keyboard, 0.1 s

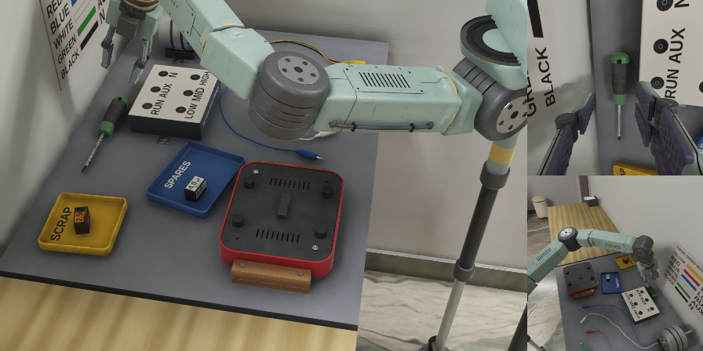R -257 749 1101, -32 94 10, 92 34 -19, 46. Base. Camera 886, 0 68 73, 100 0 0

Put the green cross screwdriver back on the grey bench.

esc
